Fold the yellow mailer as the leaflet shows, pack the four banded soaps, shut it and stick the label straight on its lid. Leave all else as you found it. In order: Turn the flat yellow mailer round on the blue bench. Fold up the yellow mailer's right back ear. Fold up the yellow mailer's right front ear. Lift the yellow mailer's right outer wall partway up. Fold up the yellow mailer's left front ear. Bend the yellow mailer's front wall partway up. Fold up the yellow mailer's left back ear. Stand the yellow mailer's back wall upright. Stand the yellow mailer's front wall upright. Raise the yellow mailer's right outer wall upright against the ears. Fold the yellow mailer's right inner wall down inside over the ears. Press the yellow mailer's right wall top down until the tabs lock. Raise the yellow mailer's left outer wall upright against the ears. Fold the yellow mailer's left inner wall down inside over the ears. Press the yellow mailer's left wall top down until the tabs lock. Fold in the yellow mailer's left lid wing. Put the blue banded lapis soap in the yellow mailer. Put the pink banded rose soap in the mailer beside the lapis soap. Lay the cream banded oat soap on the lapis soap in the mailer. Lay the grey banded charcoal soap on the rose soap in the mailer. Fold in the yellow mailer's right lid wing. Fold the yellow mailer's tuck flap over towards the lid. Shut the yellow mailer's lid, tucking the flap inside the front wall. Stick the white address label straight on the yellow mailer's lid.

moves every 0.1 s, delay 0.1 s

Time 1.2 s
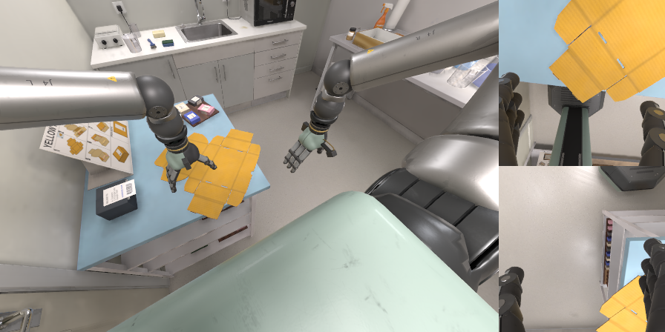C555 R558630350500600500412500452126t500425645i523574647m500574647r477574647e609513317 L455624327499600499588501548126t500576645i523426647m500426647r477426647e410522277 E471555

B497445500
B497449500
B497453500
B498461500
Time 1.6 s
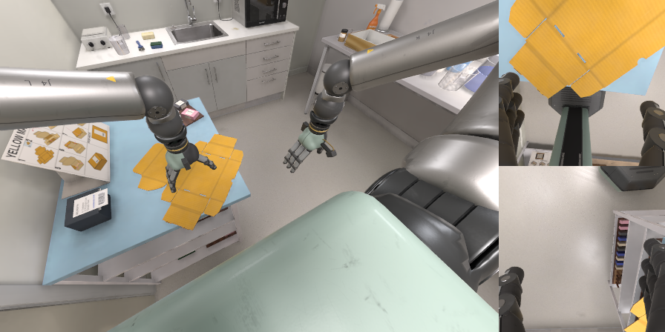C555 R557630350500600500412500452126t500425645i523574647m500574647r477574647e608513317 L455624327499600499588501548126t500576645i523426647m500426647r477426647e409522276 E471555

B498469499
B499476500
B499485500
hold
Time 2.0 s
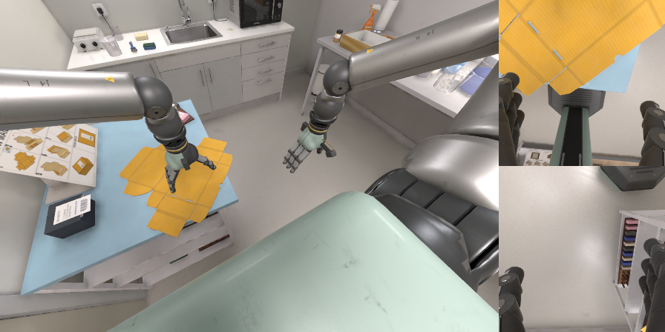C555 R557630349500600500412500452126t500425645i523574647m500574647r477574647e607513317 L454624327499600499588501548126t500576645i523426647m500426647r477426647e408522276 E471555

B500498502
B500495505
B500490509
B501486512
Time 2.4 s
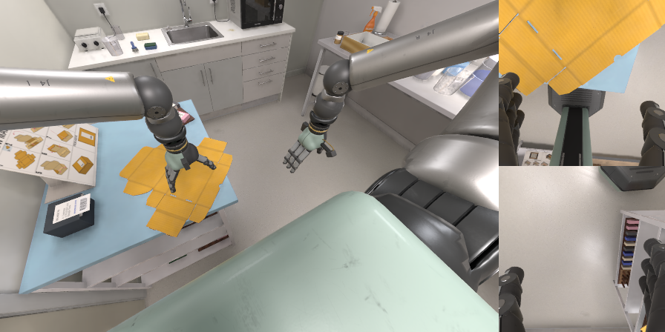C555 R558630350500600501412501452126t500425645i523574647m500574647r477574647e610513318 L456624327499600500588501548126t500576645i523426647m500426647r477426647e411522278 E471555

B501482515
B501478519
B501475523
B502472526
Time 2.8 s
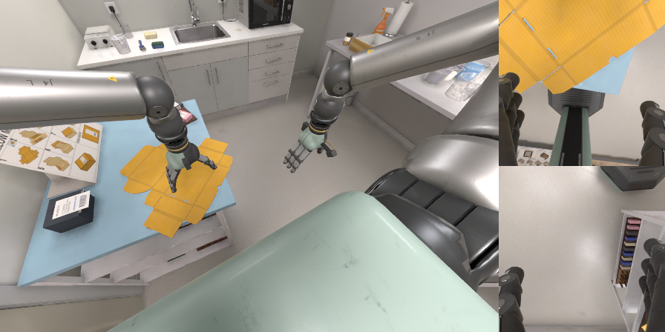C555 R558630350500600500412500452126t500425645i523574647m500574647r477574647e609513317 L455624327499600499588501548126t500576645i523426647m500426647r477426647e410522277 E471555

B502469529
B502466531
B502461535
B503458538
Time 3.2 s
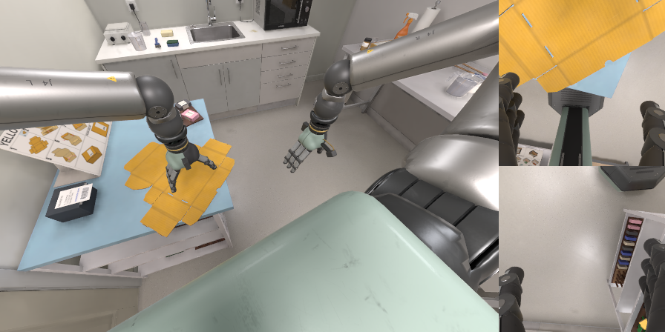C555 R558630350500600500412500452126t500425645i523574647m500574647r477574647e609513317 L456624327499600499588501548126t500576645i523426647m500426647r477426647e410522277 E471555

B504455541
B504453542
B503451545
B504448548
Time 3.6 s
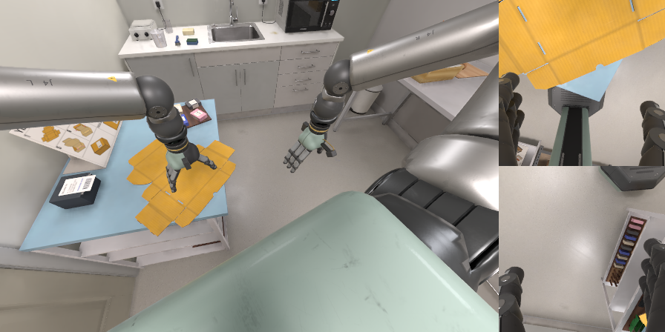C555 R558630350500600500412500452126t500425645i523574647m500574647r477574647e609513317 L455624327499600499588501548126t500576645i523426647m500426647r477426647e410522277 E471555

B504445550
B505443551
B505442552
B505440554
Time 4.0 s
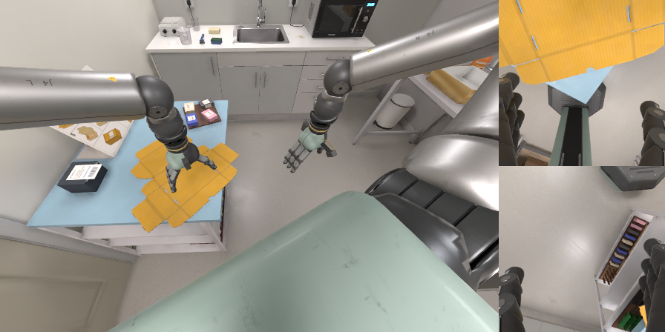C555 R558630350500600500412500452126t500425645i523574647m500574647r477574647e608513317 L455624327499600499588501548126t500576645i523426647m500426647r477426647e409522277 E471555

B505438557
B505438557
B506436559
B506437558
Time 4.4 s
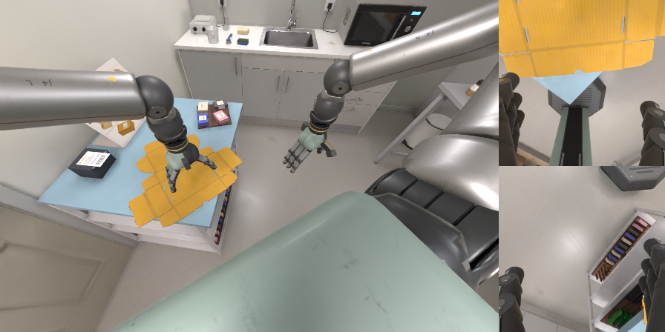C555 R558630350500600500412500452126t500425645i523574647m500574647r477574647e608513317 L455624327499600499588501548126t500576645i523426647m500426647r477426647e409522277 E471555

B506435559
B506435558
B506434560
B506435560
